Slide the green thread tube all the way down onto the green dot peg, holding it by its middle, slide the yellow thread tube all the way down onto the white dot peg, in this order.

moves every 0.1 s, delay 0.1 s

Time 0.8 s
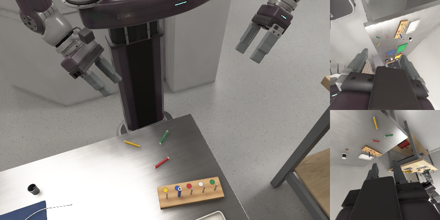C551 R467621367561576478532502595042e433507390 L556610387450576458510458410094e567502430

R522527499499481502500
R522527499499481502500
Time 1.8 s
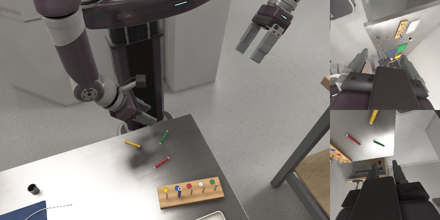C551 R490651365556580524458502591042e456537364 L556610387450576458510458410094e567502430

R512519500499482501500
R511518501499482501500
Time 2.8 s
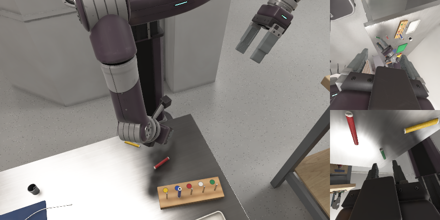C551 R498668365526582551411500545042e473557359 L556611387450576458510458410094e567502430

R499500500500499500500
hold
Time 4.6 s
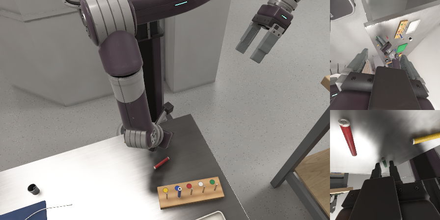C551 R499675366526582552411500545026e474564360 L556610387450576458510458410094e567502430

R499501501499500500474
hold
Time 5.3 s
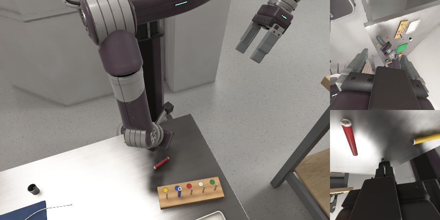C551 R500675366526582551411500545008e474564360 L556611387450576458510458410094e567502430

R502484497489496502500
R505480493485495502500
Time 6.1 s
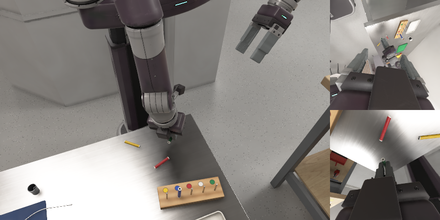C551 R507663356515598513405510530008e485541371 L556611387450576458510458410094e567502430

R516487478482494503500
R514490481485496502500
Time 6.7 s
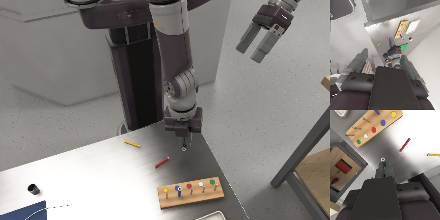C551 R516657345510598485402512517008e492537376 L556611387450576458510458410094e567502430

R516491477483495502500
R517491476481495502500
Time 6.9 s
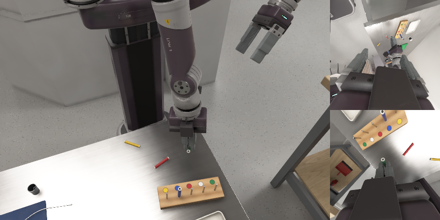C551 R519655341509596475402512513008e491540381 L556611387450576458510458410094e567502430

R517491475481494503500e497521521 Le500501498
R516492476481494503500e500522516 Le501500498
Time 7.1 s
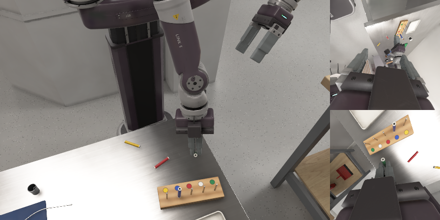C551 R523654336508592463401512507008e490544385 L556610387450576458510458410094e567502430

R516494477481495502500
R514496479480495502500
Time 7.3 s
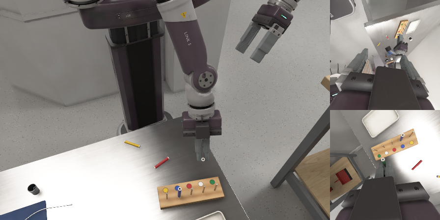C551 R526653332508588454401510503008e490547387 L556611387450576458510458410094e567502430

R512497482481494502500
R510498485481494502500
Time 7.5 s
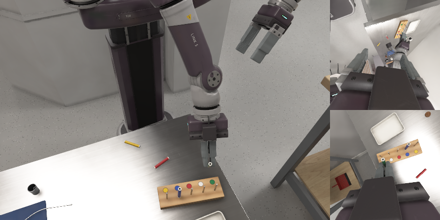C551 R529652327508581442400508498008e490553390 L556611387450576458510458410094e567502430

R507500487481495503500
R504503489482495503500
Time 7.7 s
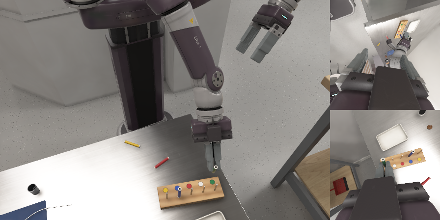C551 R532652323510571430401505491008e490562394 L556610387450576458510458410094e567502430

R502504492484495502500e501525506
R501503497e501515503 Le499501499
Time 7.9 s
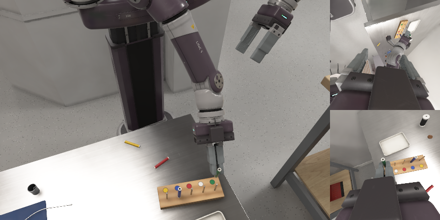C551 R533652320511562422401501487008e490567395 L556611387450576458510458410094e567502430

R499501500497499500500e501506501
R497500500499500500500e501501500
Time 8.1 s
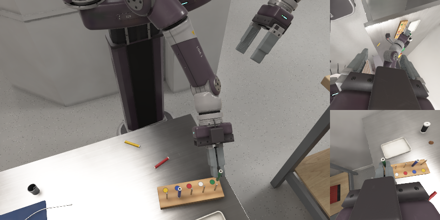C551 R534653320512558419401500485008e490568395 L556611387450576458510458410094e567502430

Re501501500
R498499501
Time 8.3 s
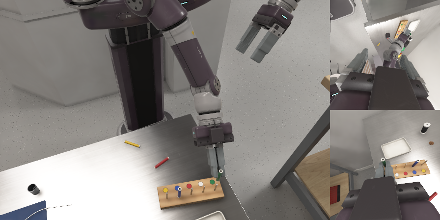C551 R534653320512557419401500485008e490569395 L556611387450576458510458410094e567502430

R499499501
R499500500
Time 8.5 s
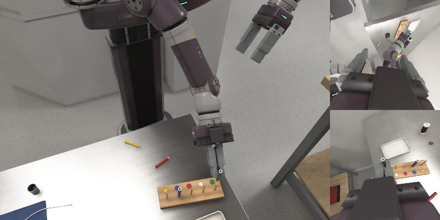C551 R534653320512557419401500485008e490569395 L556611387450576458510458410094e567502430

R499502498
R500503496
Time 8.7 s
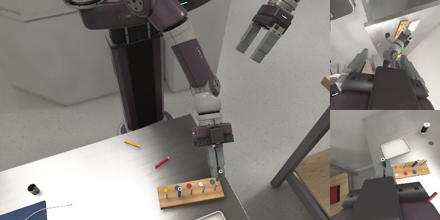C551 R534653320512557419401500485008e490569395 L556611387450576458510458410094e567502430

R499505498
R499504500
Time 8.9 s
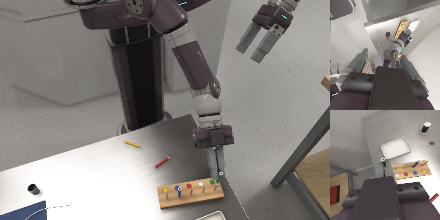C551 R534654319512557419401500486008e490570394 L556611387450576458510458410094e567502430

R499502501
hold
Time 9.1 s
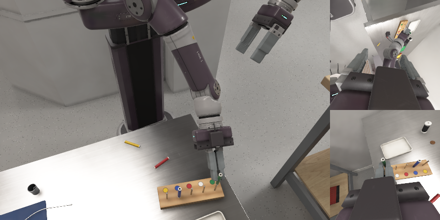C551 R534655319512557419401500486008e490571394 L556611387450576458510458410094e567502430

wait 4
R498499500
hold
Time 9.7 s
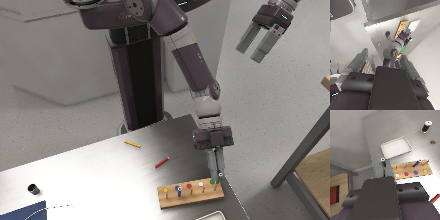C551 R534656319512557419401500485008e490571394 L556611387450576458510458410094e567502430

hold
R499499500
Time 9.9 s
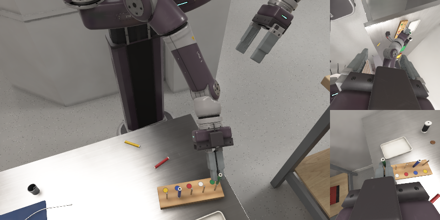C551 R534656319512557419401500485008e490571394 L556611387450576458510458410094e567502430

R499500500
R499501500
R499504500
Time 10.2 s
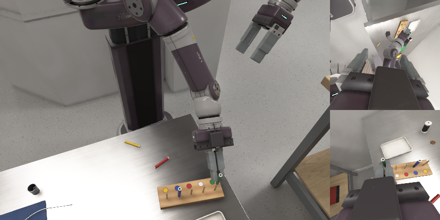C551 R534656318512557419401500486008e490572394 L556611387450576458510458410094e567502430

R498507501
hold
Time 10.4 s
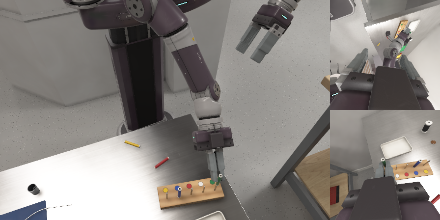C551 R534657318512557419401500486008e490573394 L556610387450576458510458410094e567502430

R499503500
hold
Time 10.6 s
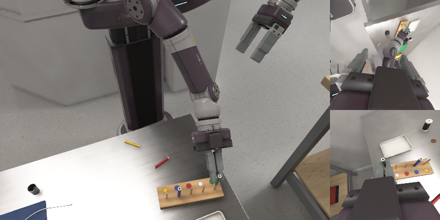C551 R534658319512557419401500486008e490574394 L556611387450576458510458410094e567502430

hold
R499506501e505503497
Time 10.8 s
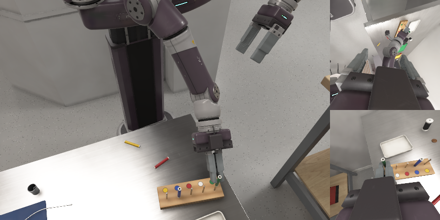C551 R534658318512557419401500485008e490574394 L556611387450576458510458410094e567502430

R499515501e507509495 Le499501499
R499518500
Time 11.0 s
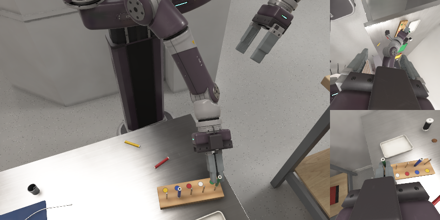C551 R534659318512557419401500486008e491574393 L556611387450576458510458410094e567502430

R499516500
R498512501
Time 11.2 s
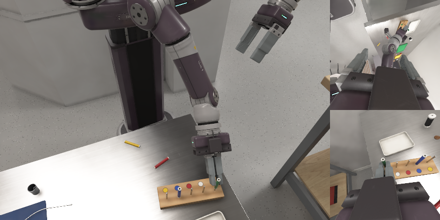C551 R534664318512557419401500486008e492579393 L556611387450576458510458410094e567502430

R498506501
R499502501
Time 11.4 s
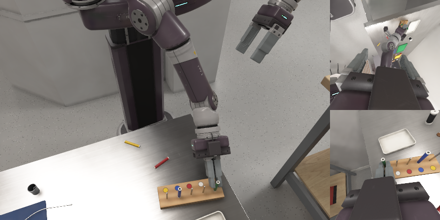C551 R534667318512557419401500486008e492580393 L556611387450576458510458410094e567502430

R499501501500500500511
hold
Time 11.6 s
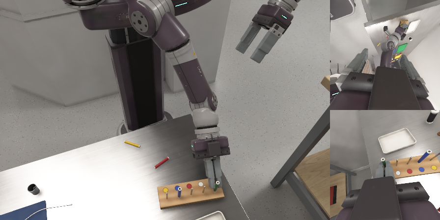C551 R534667318512557419401500486013e492581393 L556610387450576458510458410094e567502430

hold
hold
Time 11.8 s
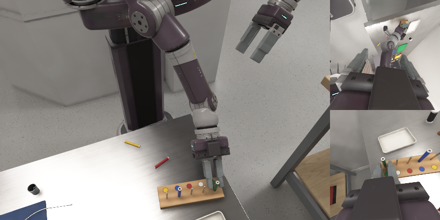C551 R534668318512557419401500486019e492581393 L556611387450576458510458410094e567502430

hold
R497495508
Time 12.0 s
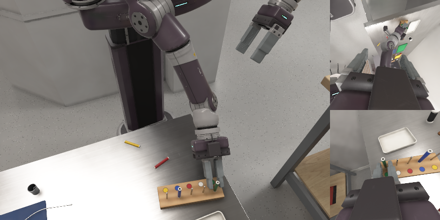C551 R534668318512557419401500486019e492581393 L556611387450576458510458410094e567502430

R496489514
R497477512
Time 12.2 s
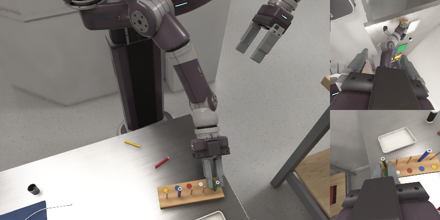C551 R534666320512557419401500485019e492578394 L556611387450576458510458410094e567502430

R497466507 L497500500500500500460
R496456504 L486506496501501500460
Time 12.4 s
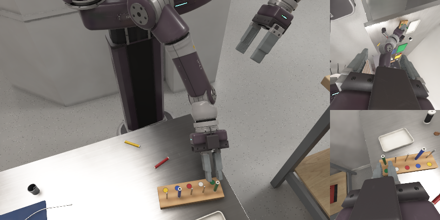C551 R533661323512557419401500485019e491572396 L556611387450576458510458410093e567502430

R493451502500501500538 L473513492503503499463
R487455499500505500500 L464518489504504499500
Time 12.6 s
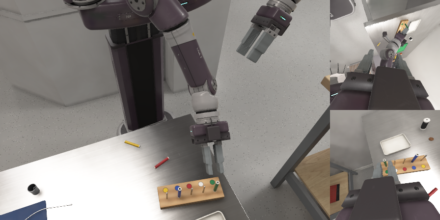C551 R533653324512557419401500485019e490567396 L554612387450576459510458410054e566503428

R480461497500510500500 L459522487504505500500
R472469494500515501500 L457523486504505500500
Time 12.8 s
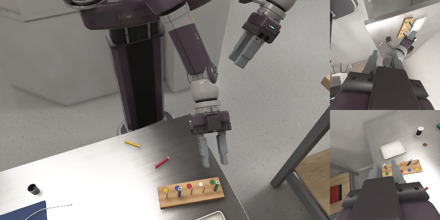C551 R529642323509557418401501489057e487555398 L545617383449578464506462408042e561507420

R465476490500518501500e499478494 L457523486504505500500
R457482487500519501500 L458524487504505500500
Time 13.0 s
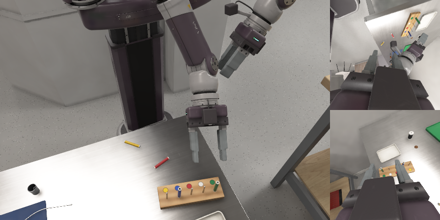C551 R523636322500557418400500501057e487550397 L535623380447579469502465406042e556511413

R451487485500518501500 L458524487504505500500
R448491484500517500500 L457524487504505499500
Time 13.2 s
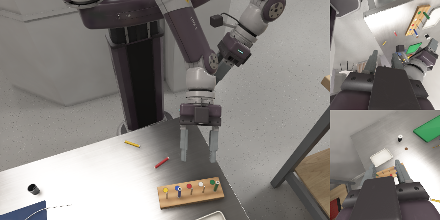C551 R514633319489558419401500514057e485547395 L527628377446580474498469405042e550516406

R446493484499515500500 L457524487504505499500
R446496484499513501500 L458524487504505500500
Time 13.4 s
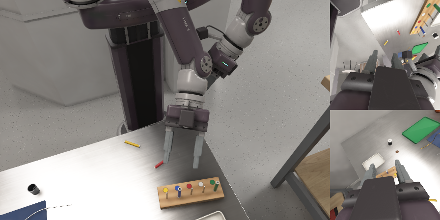C551 R506631316482558420403500523057e483546394 L520632375446581478495471404042e547518404

R447497483500512501500 L459525487504505500500
R447498483500511500500 L459525486504506500500
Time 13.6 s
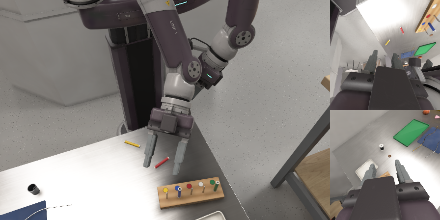C551 R491631312473557423406500534057e477545390 L508639371445582485491475404042e536526397

R448499483500510500500e482497484 L459525486505506500500e483516489
R448500483500509500500e483496481 L460526487505506500500e471532486
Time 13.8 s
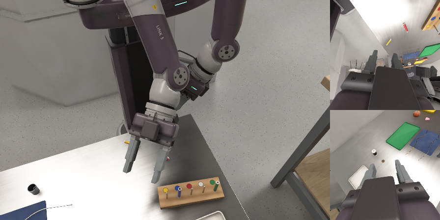C551 R483631309468558425408500539057e475545389 L502643369445583489487478403042e533529395

R448500483499508501500e482499483 L461527488506507500500
R449500484499508501500 L463526488506507500500
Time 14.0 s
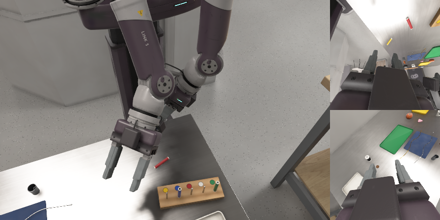C551 R471631305464558427411500545057e471544385 L493649366445583495482482403042e526536392

R449501484500508500500 L466526489506507500500
R450501484500507500500 L470524490506508500500
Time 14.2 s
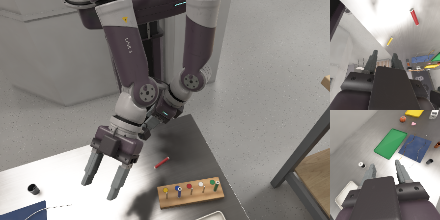C551 R460631302459557429413500550057e466544382 L485655363445583502477488403042e520544390

R452501484500506500500 L476522492506508500500
R456501486499506500500 L483519495506507500500
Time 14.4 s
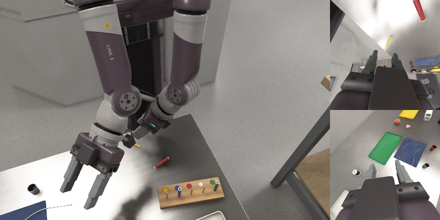C551 R449632298456558431416500554057e461545380 L478661361445583510471493405042e516552388

R463499489499505500500 L490516498505506500500
R478499494 L496510500503504500500
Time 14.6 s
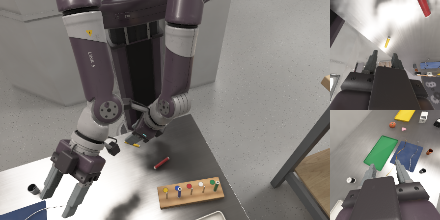C551 R439632295453558433418500558057e457546377 L473665359446583518466498406042e513560388

R493498499500501501500
hold
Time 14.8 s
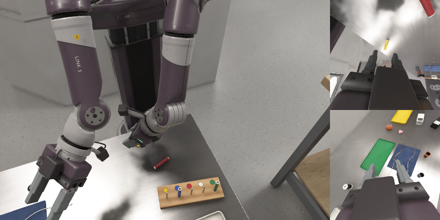C551 R434633293452558434420500559057e454547376 L472668359447582522462501407042e513566388

L501499501
hold
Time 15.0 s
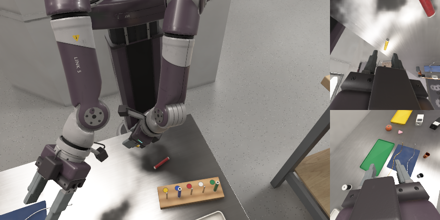C551 R434632293451558434420500560057e454547376 L472668359447582522462500407042e513566388

hold
R501499501
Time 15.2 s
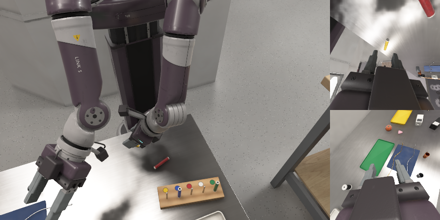C551 R434632293451557434420500560057e454547376 L472668359447582522462500407042e513566388

L501498502
hold
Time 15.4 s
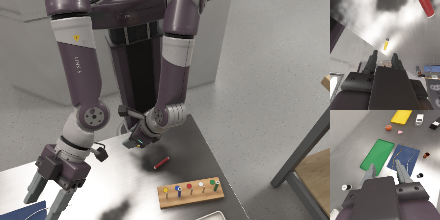C551 R434633293451557434420500560057e455547376 L472668359447582522462500407042e513566388

hold
hold
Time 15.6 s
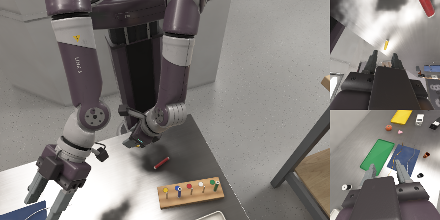C551 R434632293451557434420500560057e455547376 L472668359447582522462500407042e513565388

L497507503500499501484
L495515504
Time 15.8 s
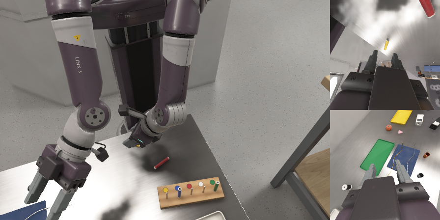C551 R434632293451557434420500560057e455547376 L472668359447582521463500407042e512567388

L496517503500499500500
L498513502
